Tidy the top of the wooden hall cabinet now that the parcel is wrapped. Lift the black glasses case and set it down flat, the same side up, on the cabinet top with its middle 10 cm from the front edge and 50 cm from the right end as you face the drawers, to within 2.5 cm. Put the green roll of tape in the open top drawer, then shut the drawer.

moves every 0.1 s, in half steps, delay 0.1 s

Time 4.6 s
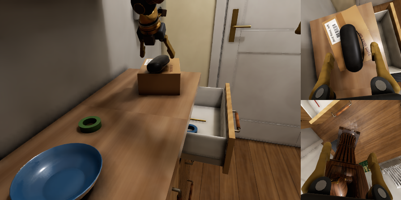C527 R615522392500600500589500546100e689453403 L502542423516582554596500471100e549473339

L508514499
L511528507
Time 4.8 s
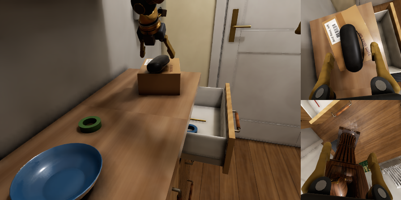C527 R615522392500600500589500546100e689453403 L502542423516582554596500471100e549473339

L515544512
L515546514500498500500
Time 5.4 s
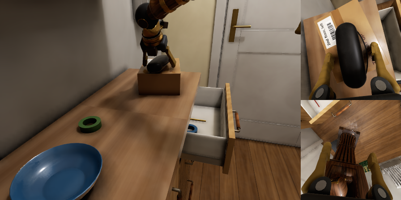C527 R615522392500600500589500546100e689453403 L504552428516583554596500472100e548481343

hold
hold
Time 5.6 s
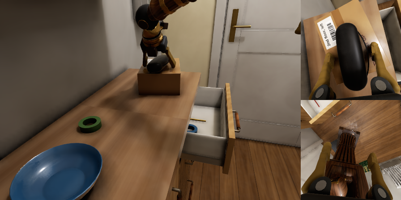C527 R615522392500600500589500546100e689453403 L504552429516583554596500472100e548482344

hold
L512504485497500499460
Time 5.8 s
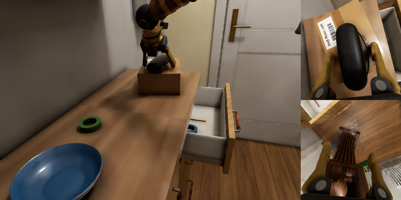C527 R615522392500600500589500546100e689453403 L504552429516583554596500472100e548482344

L512504485497500499460
L514504485497500499460
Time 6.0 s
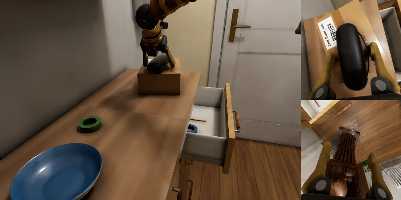C527 R615522392500600500589500546100e689453403 L504552429516583554596500472090e548482344

L512504485499498498460
L511504483499498498490
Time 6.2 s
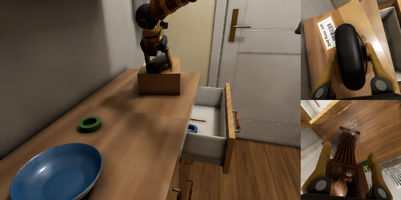C527 R615522392500600500589500546100e689453403 L504552429516583554596500471072e549483344

L511504483499498498490
L511502483500500500490
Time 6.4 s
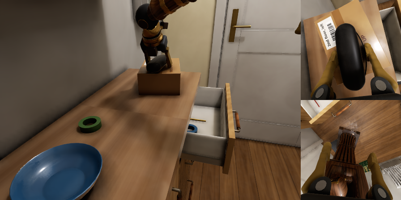C527 R615522392500600500589500546100e689453403 L504552429516583554596500472069e549483344

L510486480500500500490
L506468470
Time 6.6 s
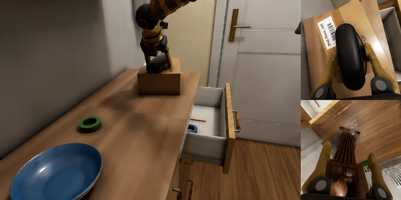C527 R615522392500600500589500546100e689453403 L504552429516583554596500472069e549482344

L499462443500500500500
L497474412
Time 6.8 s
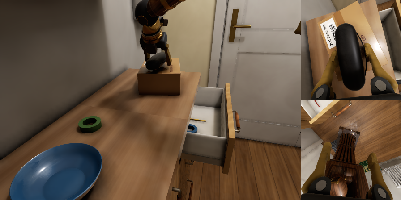C527 R615522392500600500589500546100e689453403 L503548427515582555596501472068e549480343

L494488386
L491494374
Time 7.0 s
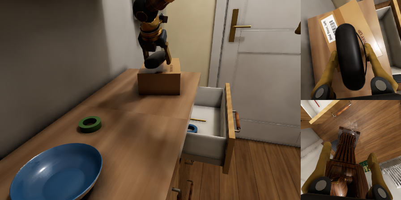C527 R615522392500600500589500546100e689453403 L503546420515582554596501472068e548473339

L489498372e478478450
L486508371e477490453
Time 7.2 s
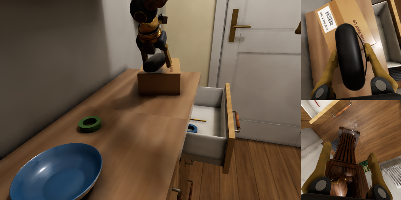C527 R615522392500600500589500546100e689453403 L502546409516582555596501472068e546466331

L485524374e473502454
L486536378e465514455
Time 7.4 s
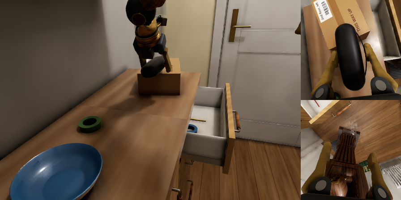C527 R615522392500600500589500546100e689453403 L501547398516582555596501472068e545462324

L486550382e463528460
L487560386500502500500e461538463
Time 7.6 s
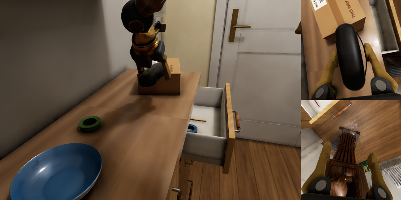C527 R615522392500600500589500546100e689453403 L499551387516582555596500472068e542460317

L489564391
L489566398
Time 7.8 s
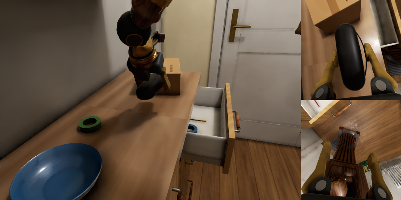C527 R615522392500600500589500546100e689453403 L498557378516582555596500471068e539461311

L493564420
L495564443
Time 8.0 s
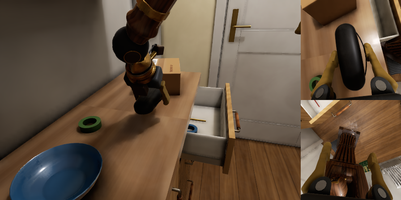C527 R615522391500600500589500546100e689453403 L497563369516582555596500471068e536464305

L499554468
L501542485
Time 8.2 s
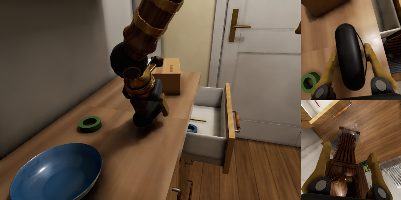C527 R615522391500600500589500546100e689453403 L496569365517582555596500471068e533467301

L502528493
L502518495
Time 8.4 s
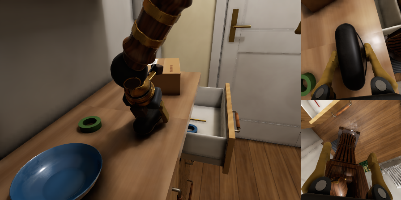C527 R615522392500600500589500546100e689453403 L496573364517582554596500471068e531470301

L502508495
L501502496
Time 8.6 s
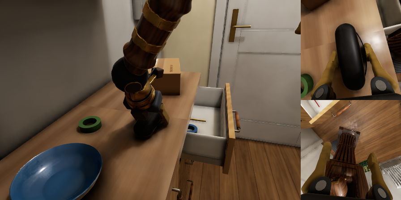C527 R615522392500600500589500546100e689453403 L496575364517582554596500471068e531472301

hold
hold
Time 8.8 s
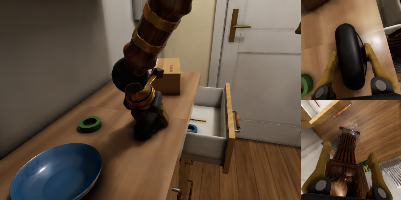C527 R615522391500600500589500546100e689453403 L496575364516582555596500471068e530472301

L503498497500500500500
hold
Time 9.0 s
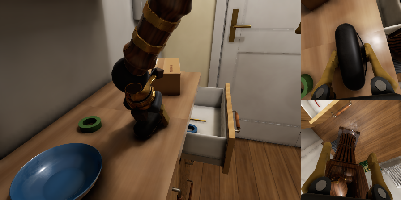C527 R615522391500600500589500546100e689453403 L496575364516582555596500471068e530472301

hold
hold
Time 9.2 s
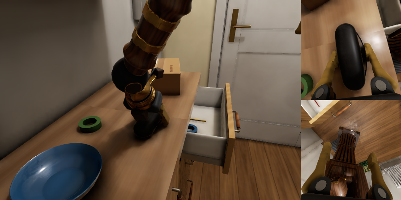C527 R615522391500600500589500546100e689453403 L496575364516582555596500471068e530472301

hold
L503498497
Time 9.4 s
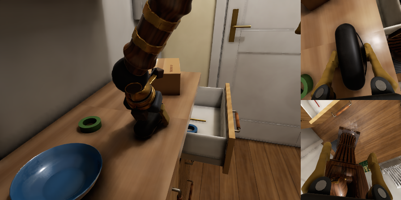C527 R615522392500600500589500546100e689453403 L496575364516582555596500471068e530472301

hold
hold
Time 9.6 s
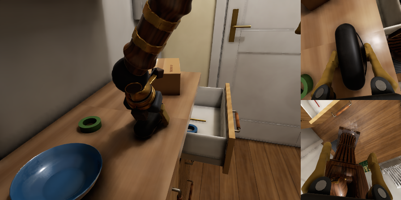C527 R615522391500600500589500546100e689453403 L496575364517582555596500471068e530472301

L503498497500500500532
hold
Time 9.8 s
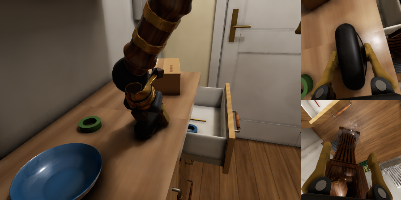C527 R615522391500600500589500546100e689453403 L496575364517582555596500471068e530472301

hold
hold
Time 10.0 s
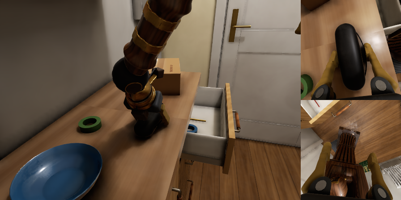C527 R615522391500600500589500546100e689453403 L496575364517582554596500471068e530472301

hold
hold
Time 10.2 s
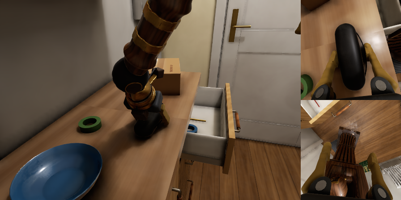C527 R615522392500600500589500546100e689453403 L497575364517582554596500471073e530472301

hold
hold
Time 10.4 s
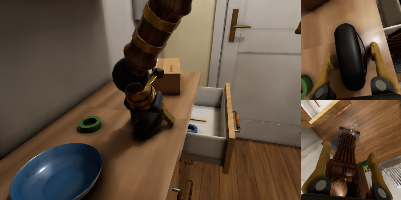C527 R615522392500600500589500546100e689453403 L497575364517582554596500471100e530472301

hold
L499484490
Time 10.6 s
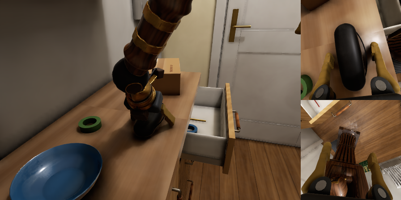C527 R615522392500600500589500546100e689453403 L497575364517582554596500471100e530472301

L496464482499500503500
L489442474
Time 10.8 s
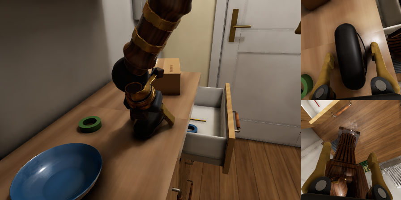C527 R615522392500600500589500546100e689453403 L496574364517582554596500471100e530472301

L482424472498498501500
L466428476497488499500
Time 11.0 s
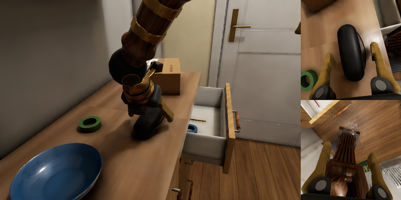C527 R615522392500600500589500546100e689453403 L495569362516582554596501471100e532469299

L450444484494476500500
L435468491491466499500
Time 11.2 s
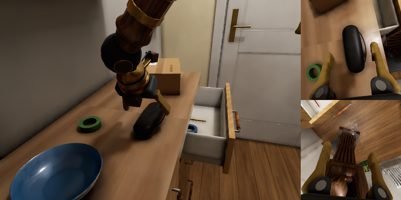C527 R615522391500600500589500546100e689453403 L492562360514583554597500475100e534465298

L424484495491460499500
L420498496491458499500
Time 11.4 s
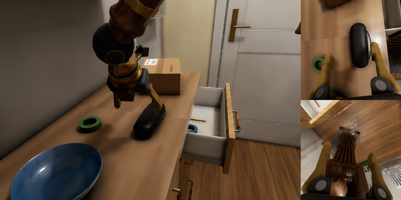C527 R615522391500600500589500546100e689453403 L486560360509584553599499485100e535464300

L422508496489458500500
L426514494489458500500
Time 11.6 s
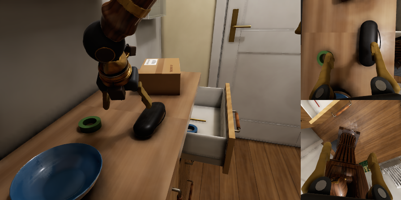C527 R615522392500600500589500546100e689453403 L478560360503586551600498498100e534465303

L427520496489458500500e491570577
L426522494490458501500e489580576
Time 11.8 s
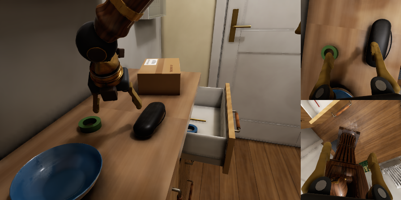C527 R615522392500600500589500546100e689453403 L471562360497588548599497511100e534468307

L428524494490458501500e489588572
L432522492492460501500e488596562
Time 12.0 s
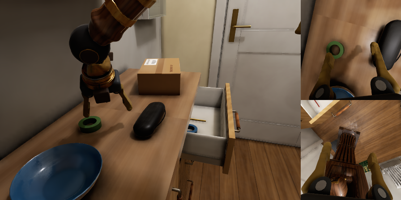C527 R615522392500600500589500546100e689453403 L464564360491589544597498524100e533473312

L440518493492464501500
L453514493494472500500
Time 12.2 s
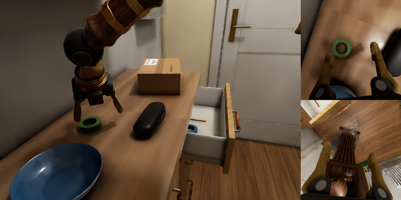C527 R615522392500600500589500546100e689453403 L458566359486591540593498536100e532478316

L468510494496478501500
L483506493498486501500
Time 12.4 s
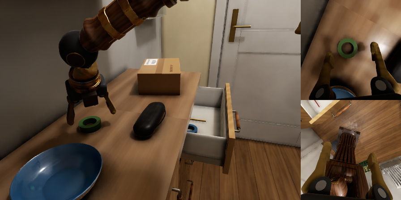C527 R615522392500600500589500546100e689453403 L453568359484591537590499543100e531484318

L495500493
hold
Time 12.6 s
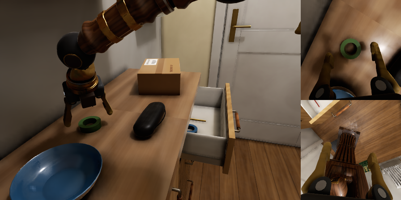C527 R615522392500600500589500546100e689453403 L451568359482592536588499547100e531487319

hold
L507498495
L506512498501502502500
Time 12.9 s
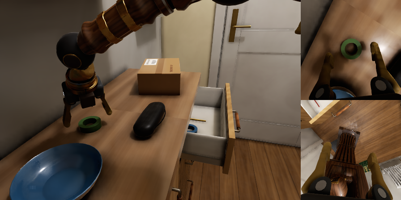C527 R615522392500600500589500546100e689453403 L451568359482592536588499547100e530487319

L505526502501504502500
L503532503501504502500
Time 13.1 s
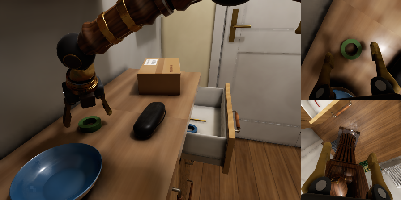C527 R615522392500600500589500546100e689453403 L451569360482592536588499547100e530488319

L503528503501504502500
L506516500
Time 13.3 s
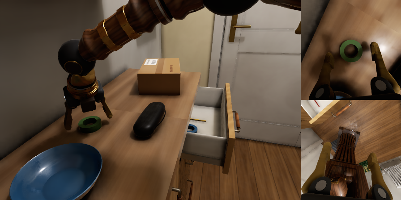C527 R615522392500600500589500546100e689453403 L450573361482592536589499546100e530492319

hold
hold
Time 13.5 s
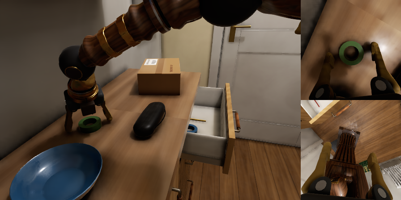C527 R615522392500600500589500546100e689453403 L450575361482592536590500545100e529495320

hold
L510494492500500500460
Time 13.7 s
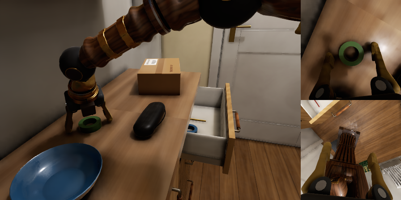C527 R615522392500600500589500546100e689453403 L450575361482591536590500544100e529495320

L510494492500500500460
L510496492500500500460
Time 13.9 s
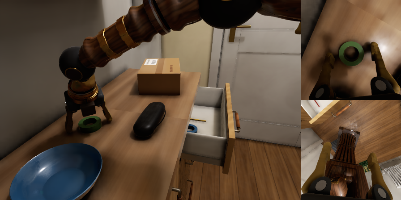C527 R615522392500600500589500546100e689453403 L450575361483592536590499544093e529495320

L511496494501500502460
L511496494501500502460
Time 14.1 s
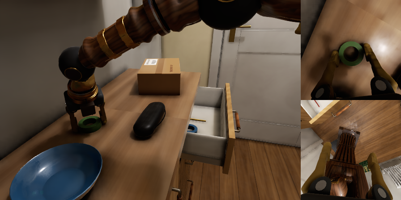C527 R615522392500600500589500546100e689453403 L450575361483592536590499544063e529496319

L513496493500500500490
L511492494500500500490
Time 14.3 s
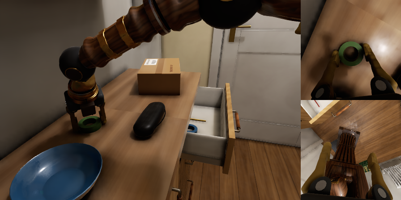C527 R615522392500600500589500546100e689453403 L450575362482591536590500544062e529496320

L515474495500498500490
L523454500501500502500
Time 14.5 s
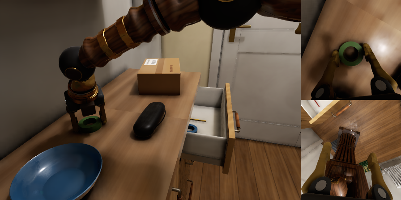C527 R615522392500600500589500546100e689453403 L450575362483592536590499544062e529496320

L552444516501506502500
L581448531501512502500
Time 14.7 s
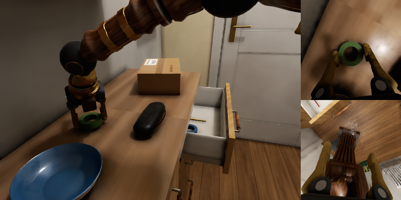C527 R615522392500600500589500546100e689453403 L452571362482591537590500544062e530492320

L605456544500514500500
L615460549500516500500
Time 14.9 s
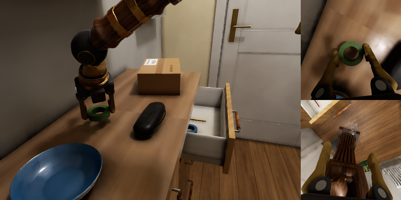C527 R615522392500600500589500546100e689453403 L459567366483591538591500540062e533482321

L620462551499518498500e553446549
L620464553499518498500
